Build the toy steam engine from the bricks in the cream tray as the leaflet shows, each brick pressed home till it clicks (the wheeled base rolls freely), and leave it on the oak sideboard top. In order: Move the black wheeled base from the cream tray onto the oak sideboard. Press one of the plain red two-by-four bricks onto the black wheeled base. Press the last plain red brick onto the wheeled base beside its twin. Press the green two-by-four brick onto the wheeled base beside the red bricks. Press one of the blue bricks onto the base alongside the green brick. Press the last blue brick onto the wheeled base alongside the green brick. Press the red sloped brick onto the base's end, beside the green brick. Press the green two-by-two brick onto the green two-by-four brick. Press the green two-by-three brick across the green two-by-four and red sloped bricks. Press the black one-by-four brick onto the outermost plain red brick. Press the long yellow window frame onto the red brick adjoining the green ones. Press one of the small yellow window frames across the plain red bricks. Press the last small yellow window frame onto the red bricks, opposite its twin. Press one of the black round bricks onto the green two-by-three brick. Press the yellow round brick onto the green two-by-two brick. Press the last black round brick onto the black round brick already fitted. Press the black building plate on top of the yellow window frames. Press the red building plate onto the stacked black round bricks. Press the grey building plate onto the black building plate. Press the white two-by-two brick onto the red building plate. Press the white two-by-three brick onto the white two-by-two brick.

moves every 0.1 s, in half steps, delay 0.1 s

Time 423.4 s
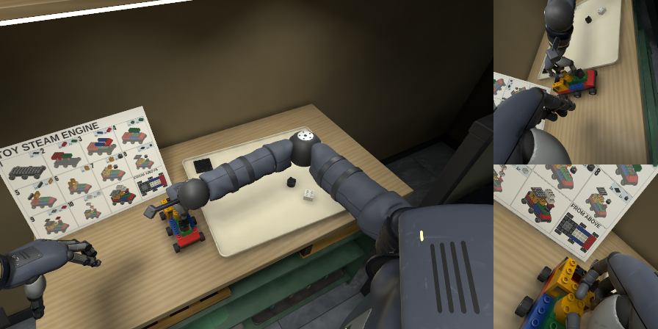C545 R453681384496600503448495585012t518528607i518564608m506545563r490543556l478541551e540630399 L419639311500600500447500415096t515512623i521394624m504394625r487393622l472396602e446624237

R517484510502490500500t500498500
R537472522500476500500t500499499
R565474534500460500500t500501499i500501500m500499504r500499502l500499501
R590486545500446500500m500498507r500498506l501498505
R599496550500440500500m500498507l500499504
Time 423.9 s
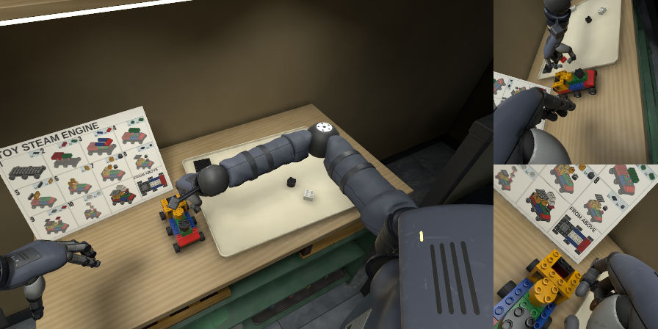C545 R466676391495600503426494567013t518527607i518567608m506543567r490541559l478540553e561627407 L419639311500600500447500415096t515512623i521394624m504394625r487393622l472396602e446625237

R599502552500438500500i500500499m500500506
R597504550498438500500m500501504r500500502l500500502
R597506550498438500500m500501503r500500502
R593506549500442500500r500500502
R587508548500446500500m500500501r500500502l500500502
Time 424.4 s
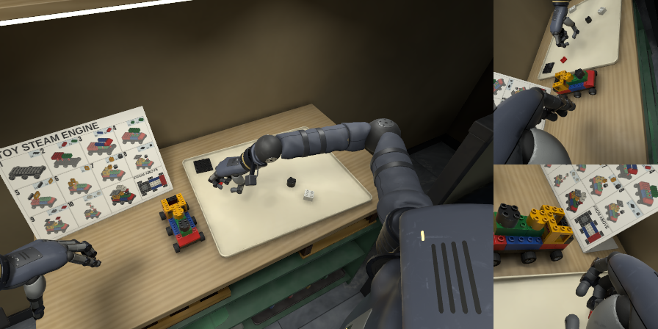C545 R493677404494600500402494516013t518528607i518566608m506543574r490541564l478540557e599626407 L419639311500600500447500415096t515512623i521394624m504394625r487393622l472396602e446625237

R584508546498446500500r500500502
R582508546498446500500
R586510546500446500500l501500501
R591514549500442500500
R595516551500438500500
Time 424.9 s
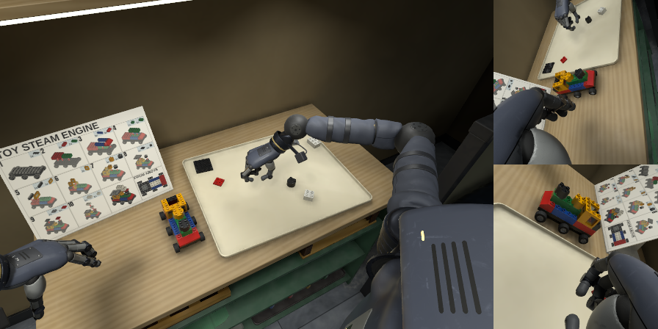C545 R517680417494600498406494466013t518528607i518567608m506543574r490541566l479540559e614625402 L419639311500600500447500415096t515512623i521394624m504394625r487393622l472396602e446625237

R595518551498438500500
R593520549498440500500
R584522544500446500500
R567524534500456498500
R545524523500470496500
